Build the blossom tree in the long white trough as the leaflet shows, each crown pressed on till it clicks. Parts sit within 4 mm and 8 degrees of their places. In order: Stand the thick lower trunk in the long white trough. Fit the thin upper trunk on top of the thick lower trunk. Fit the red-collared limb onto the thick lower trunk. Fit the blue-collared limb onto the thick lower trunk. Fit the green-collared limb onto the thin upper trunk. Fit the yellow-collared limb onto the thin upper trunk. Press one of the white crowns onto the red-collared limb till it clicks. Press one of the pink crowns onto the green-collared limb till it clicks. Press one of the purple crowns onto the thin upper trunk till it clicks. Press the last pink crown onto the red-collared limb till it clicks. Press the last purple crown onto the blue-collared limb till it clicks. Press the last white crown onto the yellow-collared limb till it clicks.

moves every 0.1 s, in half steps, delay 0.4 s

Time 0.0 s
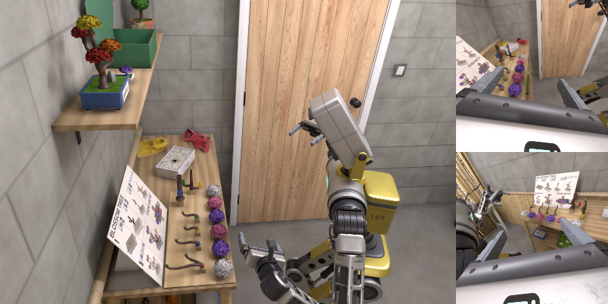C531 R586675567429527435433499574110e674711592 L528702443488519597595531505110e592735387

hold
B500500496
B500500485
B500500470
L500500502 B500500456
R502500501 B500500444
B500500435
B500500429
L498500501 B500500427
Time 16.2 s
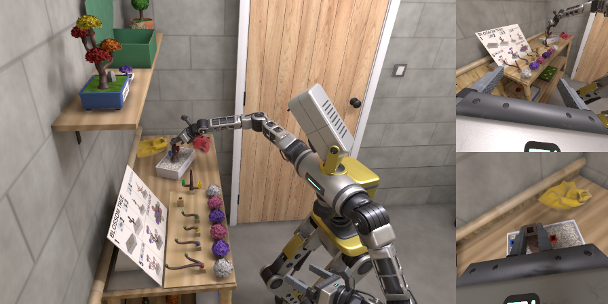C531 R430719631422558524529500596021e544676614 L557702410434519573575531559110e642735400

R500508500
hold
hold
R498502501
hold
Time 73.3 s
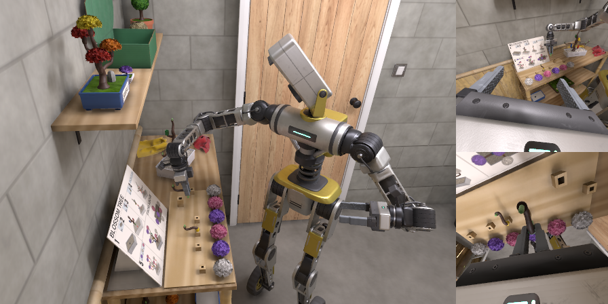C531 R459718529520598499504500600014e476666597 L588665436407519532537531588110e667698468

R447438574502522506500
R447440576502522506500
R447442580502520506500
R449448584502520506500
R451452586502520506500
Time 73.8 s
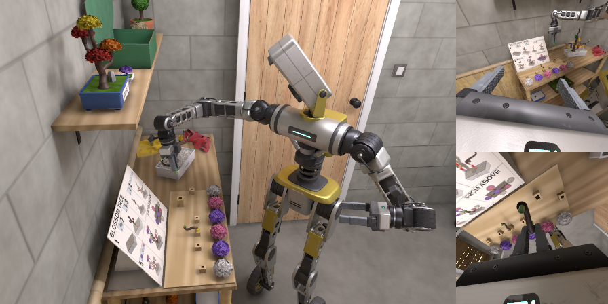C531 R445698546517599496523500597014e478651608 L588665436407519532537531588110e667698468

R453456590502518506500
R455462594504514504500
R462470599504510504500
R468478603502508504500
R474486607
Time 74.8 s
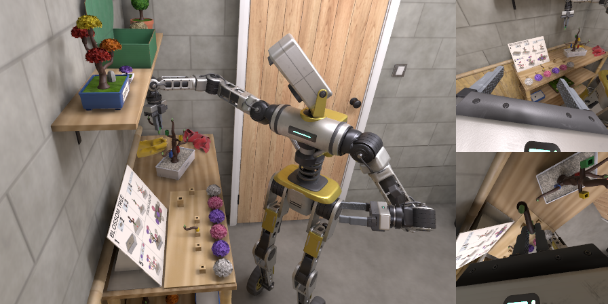C531 R422678596508600495548501588014e487629618 L588665436407519532537531588110e667698468

R513546596500480496500
R515548586500480496500
R512548552500486496500
R505542520
R500524502
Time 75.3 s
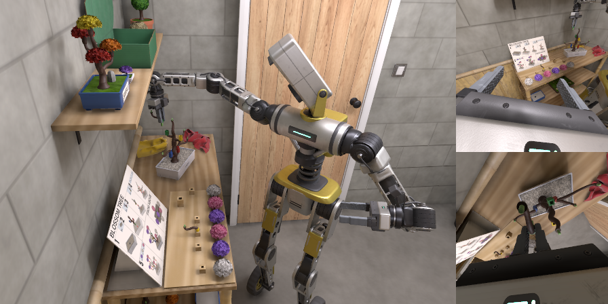C531 R422684624511599495537501593014e488630619 L588665436407519532537531588110e667698468

hold
hold
R500500500
hold
hold
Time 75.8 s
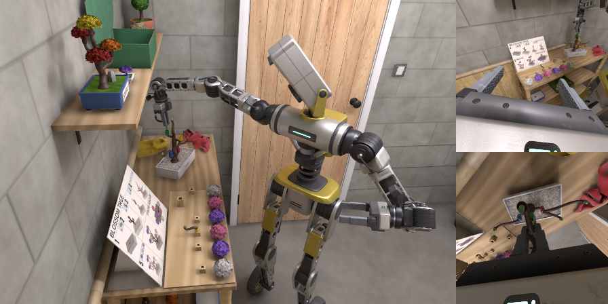C531 R424694634513599496529500596014e486634619 L588665436407519532537531588110e667698468

hold
R500500500500498500500
R500502500
R500506502498496500500
R500510500
R500510500
R500510500
R500510500
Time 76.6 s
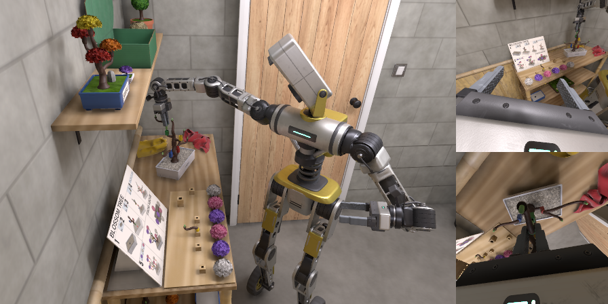C531 R424694634513599496528500596014e486634618 L588665436407519532537531588110e667698468

R500512500
R500512500
R500510500
R500510500
R500512500
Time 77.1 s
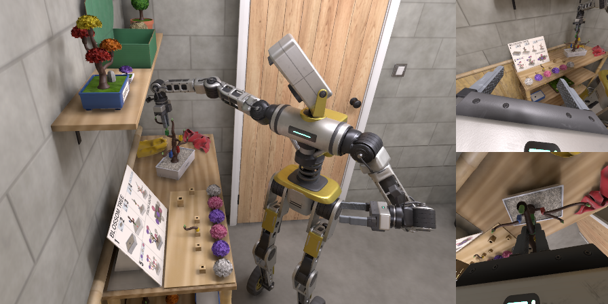C531 R424697634513599495527501596014e486635618 L588665436407519532537531588110e667698468

R500512500
R500510500
R500510500
R500512500
R500512500
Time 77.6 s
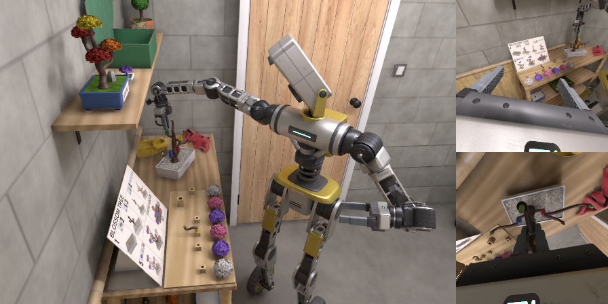C531 R424700634513599495527501596014e486636618 L588665436407519532537531588110e667698468

R500500500500500500500
hold
hold
hold
hold
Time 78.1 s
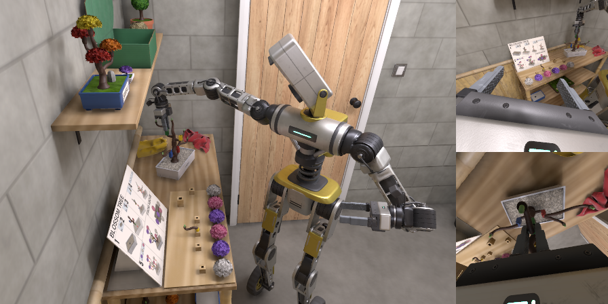C531 R424701634513599495528501596014e486636618 L588665436407519532537531588110e667698468

hold
R500502500500500500518
hold
R500500498
hold
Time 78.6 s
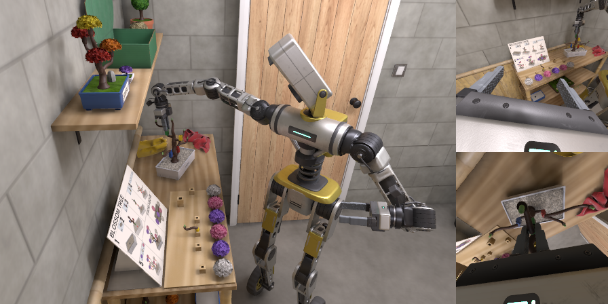C531 R424701634513599495528501596014e486636618 L588665436407519532537531588110e667698468

R500496500
R496478502
R494452502
R496426498
R500412490
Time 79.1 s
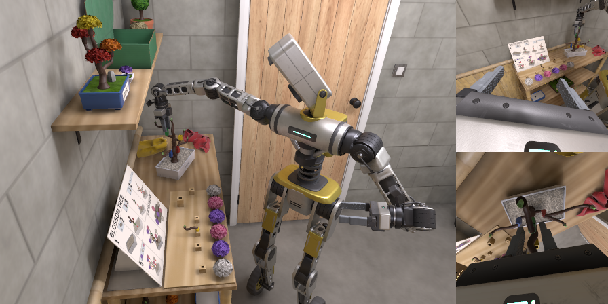C531 R424701634513599495527501596032e486636618 L588665436407519532537531588110e667698468

R509410470500498498500
R518420445500494498500
R527458423500492498500
R535502407500492498503
R538532401498492496500e527490521
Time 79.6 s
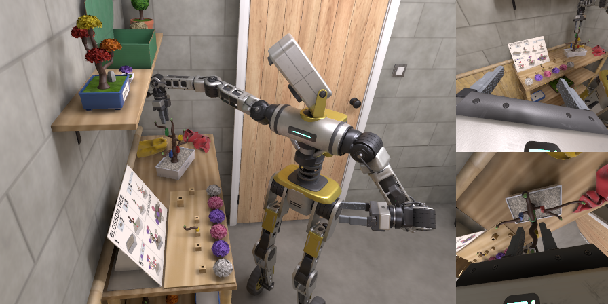C531 R423685632513599495528501596032e487631618 L588665436407519532537531588110e667698468

R538544401498492496500
R536548401498492498500
R536546403498492498500
R534546403498492498500
R534546403500492498500
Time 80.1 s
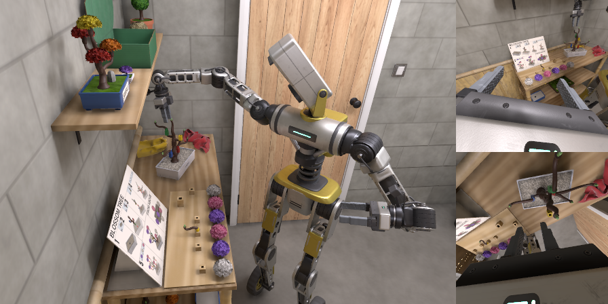C531 R432681610515599497520500598035e495624624 L588665436407519532537531588110e667698469

R534546403500492498500
R536546401498492498500
R534546403498492498500
R534544403500492498500
R534546403500492498500
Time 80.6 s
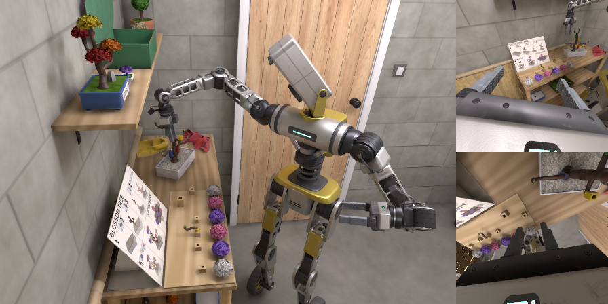C531 R441693584517599498513500599035e492627622 L588665436407519532537531588110e667698469

R536546403500492498500
R537546405498492498500
R535546405498492498500
R533548405500494498500
R535552407500494498500
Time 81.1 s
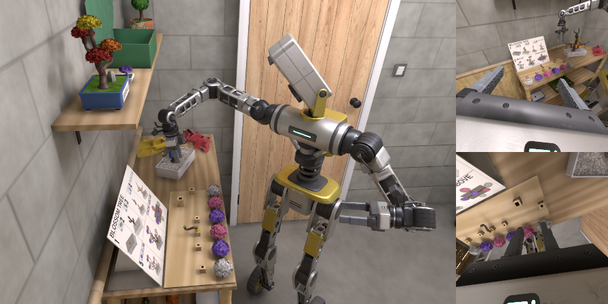C531 R452707555519598499505500600035e482641614 L588665436407519532537531588110e667698469

R535556409500492498500e479566427
R533560411500492498500
R531562411500492498500
R531564413500492498500
R531562417500494500500
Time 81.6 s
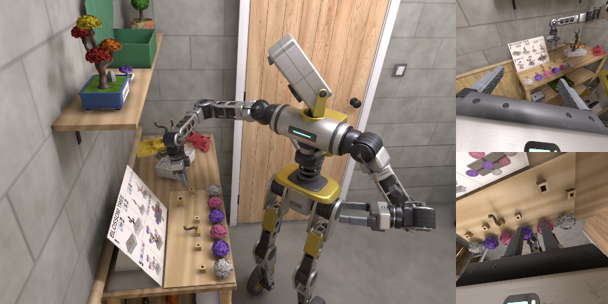C531 R460719532521598500499500600035e474662597 L588665436407519532537531588110e667698469

R531560421500494500500
R524548437498494500500
R514532457498496500500
R507516480
hold
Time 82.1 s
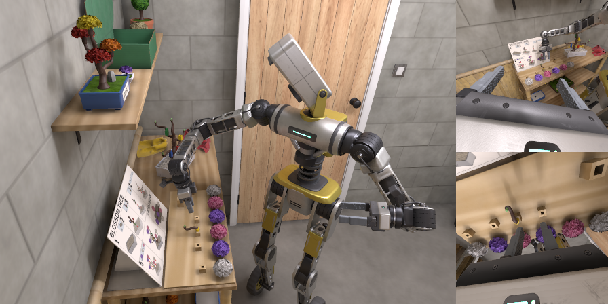C531 R469735509523597503492499600035e474677575 L588665436407519532537531588110e667698468

hold
hold
R500500500
hold
hold
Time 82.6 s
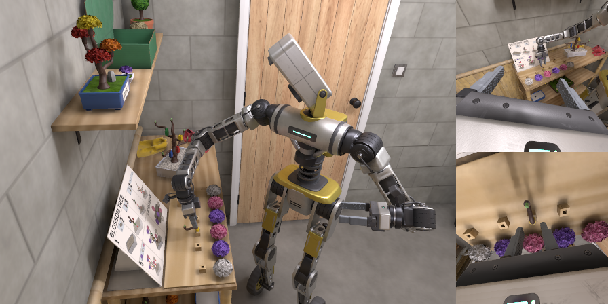C531 R472741501523597502489500599035e476680569 L588665436407519532537531588110e667698468

R502514500
R506528502
R508536502
R508536502
R508532500
R506524502
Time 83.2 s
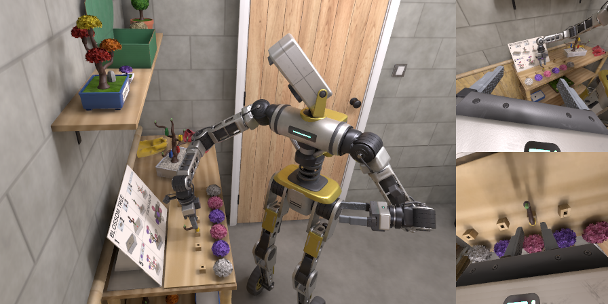C531 R472744501523597502489500599035e476681569 L588665436407519532537531588110e667698468

R502512500
R500504500
hold
R500500500500500500465
hold
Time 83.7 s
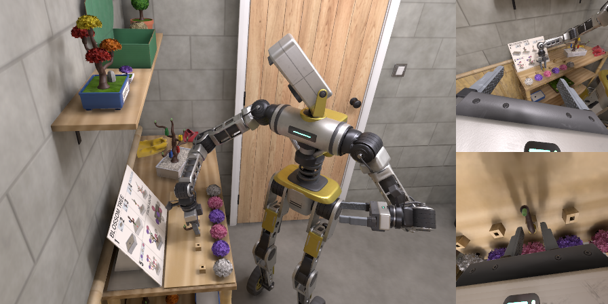C531 R474751501523597502489500599035e478683569 L588665436407519532537531588110e667698468

hold
hold
hold
hold
R500478500
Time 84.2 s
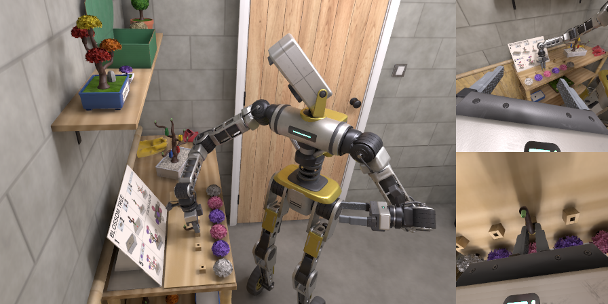C531 R474752501523597502489500599014e478683569 L588665436407519532537531588110e667698468

R500458502
R498446508500508500500
R497448518500516500500
R491462532500526500500
R490476542502534498500
R490482544500538498500
R490482544500538500500
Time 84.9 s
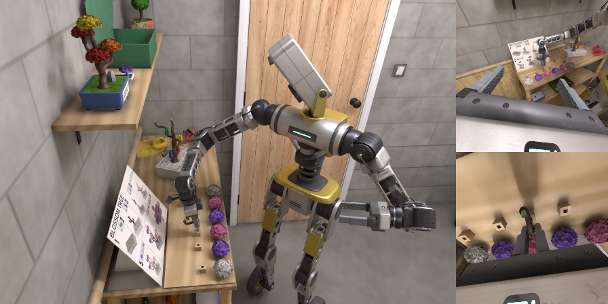C531 R473741503522597501495500600014e476680573 L588665436407519532537531588110e667698468

R488482546500538500500
R488482544500540500500
R490482544500540500500
R490482544502538500500
R488482546502538500500
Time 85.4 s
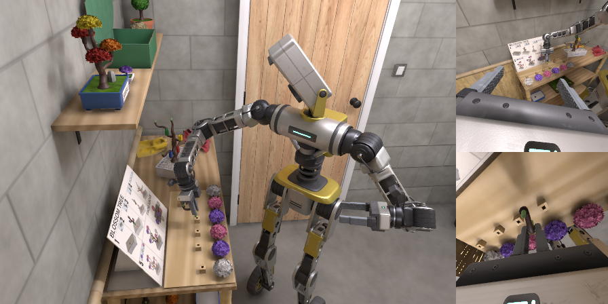C531 R470736515522597493529500596014e475673588 L588665436407519532537531588110e667698468

R488482546500538500500
R488482546500538500500
R488482544500538500500
R488482544500538500500
R488482546500538500500
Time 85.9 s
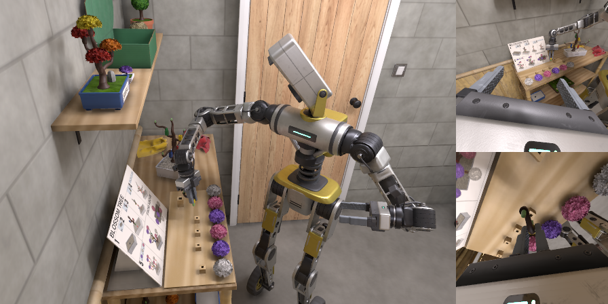C531 R467730528517598486564500577014e477662602 L588665436407519532537531588110e667698468

R488482546500538500500
R488482546502538500500
R488482546502538500500
R486482547500538500500
R486480549500538500500
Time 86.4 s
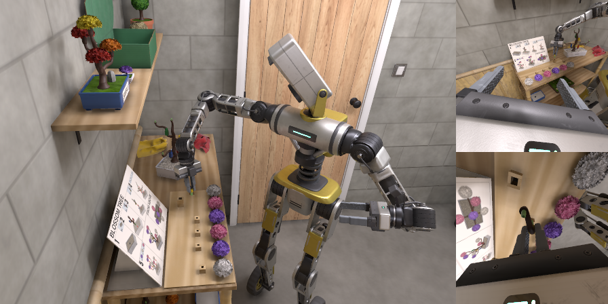C531 R464726539511598481585500553014e481645613 L588665436407519532537531588110e667698468

R488482548500538500500
R488482546500538500500
R488482546500538500500
R488482548502538500500
R488482548502538500500
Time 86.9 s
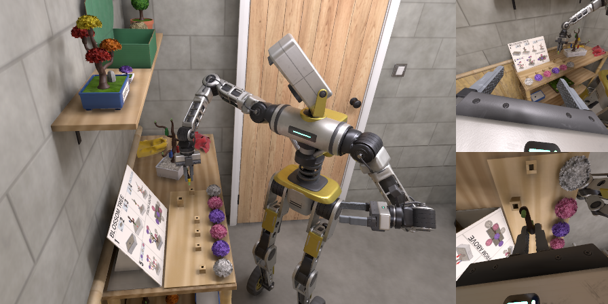C531 R460721553503598479599500516014e486628617 L588665436407519532537531588110e667698468

R486482547500538500500
R486482547500538500500
R488482548502538500500e528472509
R488480548502538500500
R488480548500538500500
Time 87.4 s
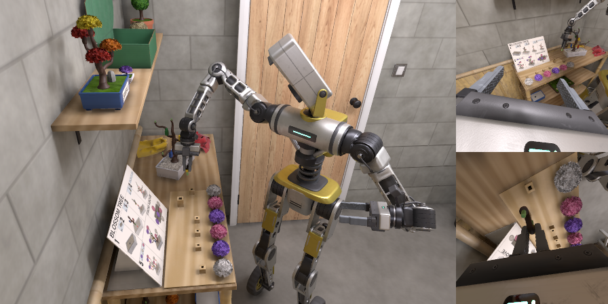C531 R457716565496598479599500484014e494615619 L588665436407519532537531588110e667698468

R488482548500540500500
R488484548500540500500
R488482548500538498500
R488482548500538498500e516472489
R488482548502538500500e509462476
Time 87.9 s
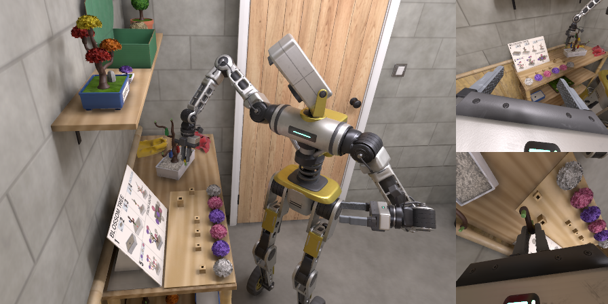C531 R453711579488598483584500446014e501608620 L588665436407519532537531588110e667698468

R488482548502538500500e505460470
R488482548500538500500e503464470
R488482550500538500500e501468472
R488482550500538500500e499472472
R488482548502538500500e497476470
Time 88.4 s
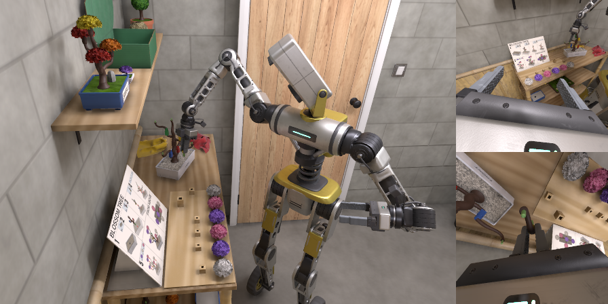C531 R450706591484598487563500422014e504599616 L588665436407519532537531588110e667698468

R488482548502538500500e495480470
R490480550500538500500e495482470
R490482550500538500500e491484470
R490482548500538500500e487488470
R490482548500538498500e485490471
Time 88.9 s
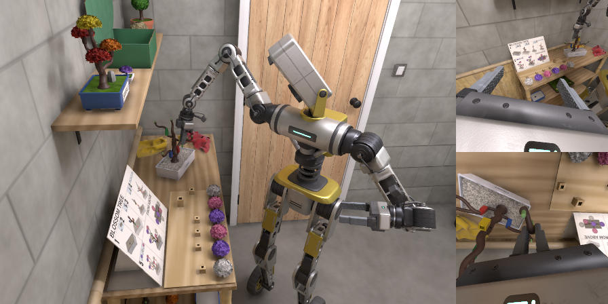C531 R447701604481598494531500405014e504592609 L588665436407519532537531588110e667698469

R490482548500538498500e483494469
R490482548500540500500e481496469
R490484548500538500500e479500471
R490490544500534500500e477506477
R493510530500524500500e473514485
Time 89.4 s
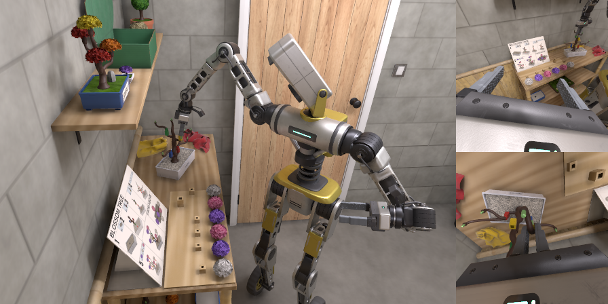C531 R444696619481598502492500400014e501589601 L588665436407519532537531588110e667698469

R497526514502512500500e474516491
R500522506e484512497
R500508500500500500500e494504500
R502500500e500502500
hold
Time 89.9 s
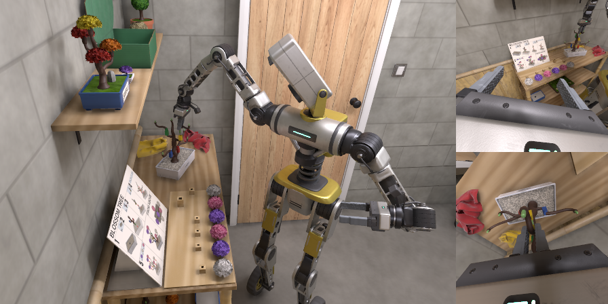C531 R442697627482598506471500404014e495591595 L588665436407519532537531588110e667698468

R500500500
hold
hold
hold
R500502500
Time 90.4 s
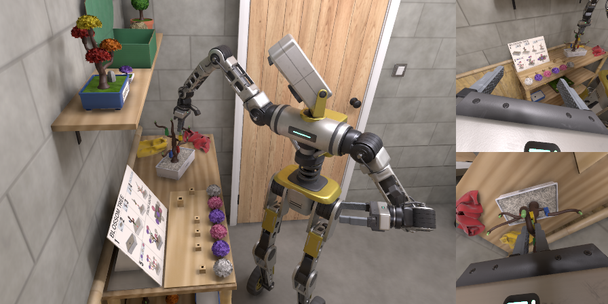C531 R442698627482598506471500404014e494592595 L588665436407519532537531588110e667698468

hold
R500504502500500498500
R500508502
R500510500
R500510500
R500512500
R500512500
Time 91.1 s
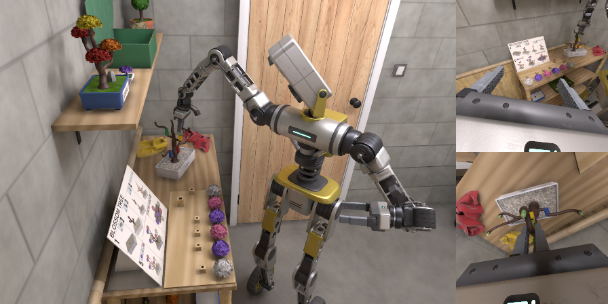C531 R442699627483598506471501404014e493593595 L588665436407519532537531588110e667698468

R500512500
R500510498
R500510498
R500512500
R500512500
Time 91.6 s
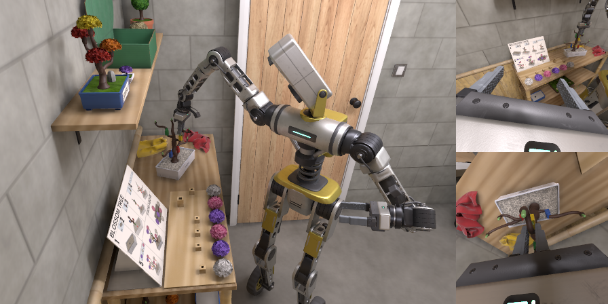C531 R442702627483598506471501404014e492595596 L588665436407519532537531588110e667698468

R500512500e490506496
R500510500e490506494
R500510500e494506498
R500512500e496508502
R498502500
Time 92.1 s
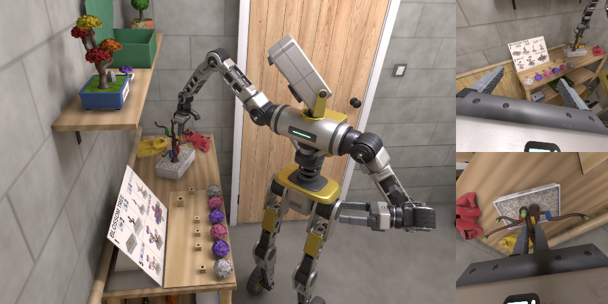C531 R442705627483598506471501404014e490596597 L588665436407519532537531588110e667698468

hold
hold
hold
hold
hold
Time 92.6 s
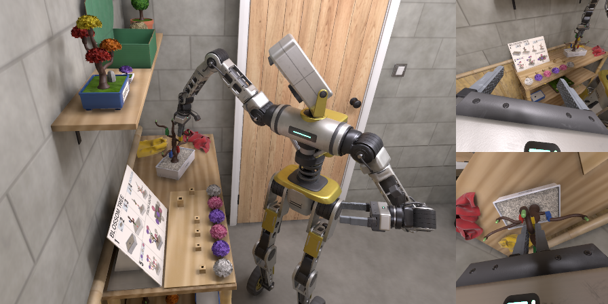C531 R442705627482598506471501404014e490596596 L588665436407519532537531588110e667698468

R500502500500500500518
hold
hold
hold
hold
R504484500
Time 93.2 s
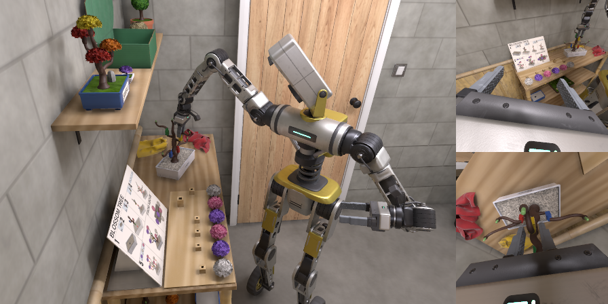C531 R442705627482598506471501404032e490597596 L588665436407519532537531588110e667698468

R508462498
R514446489500492498500
R517446479498482496500
R517460473498472492500
R517478469498468490500
R515488467500466490500
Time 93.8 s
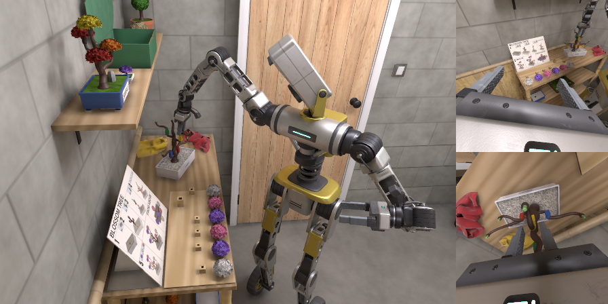C531 R444697625483598505475501403032e493592593 L588665436407519532537531588110e667698468

R517492467500464490500
R517494467500464488500
R517494469500464490500
R517496469502464490500
R517498469504466490500
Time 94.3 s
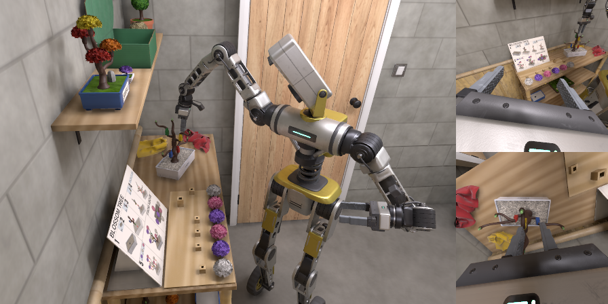C531 R448692618490599501502501400032e498587591 L588665436407519532537531588110e667698468

R517500469504466490500e506494500
R517502469504466490500e513494514
R517508471504466490500e506498508
R515516471504464490500
R515526469504464492500
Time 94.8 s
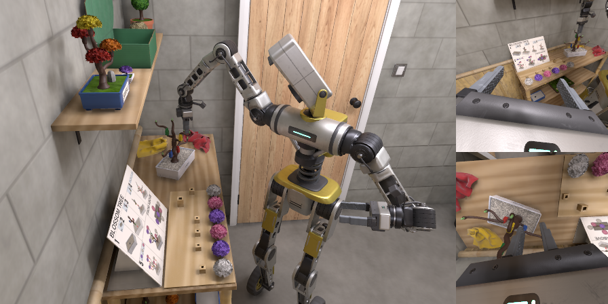C531 R453691610499600501534501406032e499585589 L588665436407519532537531588110e667698468

R515534469506466492500
R517542471506466492500
R515546473506466494500
R511542480506474494500
R507530486504482496500
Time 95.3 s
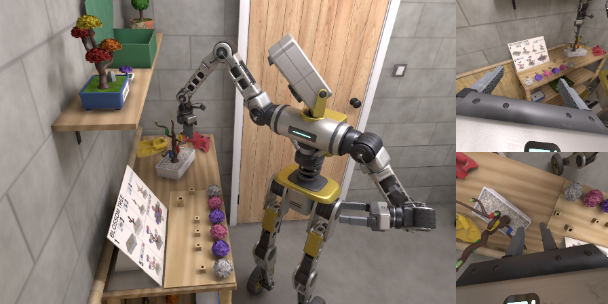C531 R457696602507600506563501422032e498586587 L588665436407519532537531588110e667698468

R506516492502490498500
R502506496
hold
R500500500
hold
